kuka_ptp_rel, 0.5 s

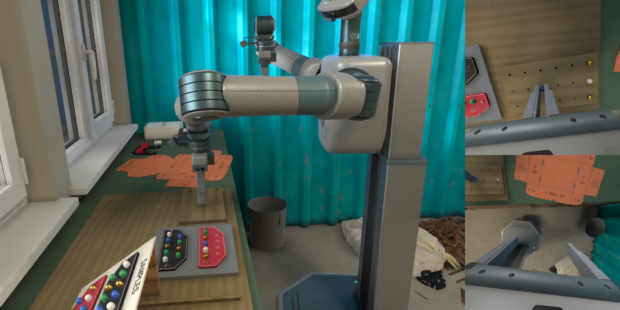R joints 111 57 -67 142 -50 104 -88, 325 -262 335, 0 0 -100, 0 -100 0, 128. L joints 98 34 -114 116 86 -69 92, 524 146 46, 1 0 -100, 17 -98 0, 11. Torso joints 635. Base. Camera 300 1240 537, 10 -95 -29, -99 -10 -3

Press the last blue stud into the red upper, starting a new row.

R: PTP_REL {A1 -0.15, A2 0.04, A3 -0.06, A4 0.06, A5 -0.17, A6 -0.05, A7 -0.05}
L: PTP_REL {A1 4.11, A2 14.53, A3 -2.57, A4 7.63, A5 -0.39, A6 -1.58, A7 -7.32}
L: GRIP(0.0)
SET_torso({t1 0.9})
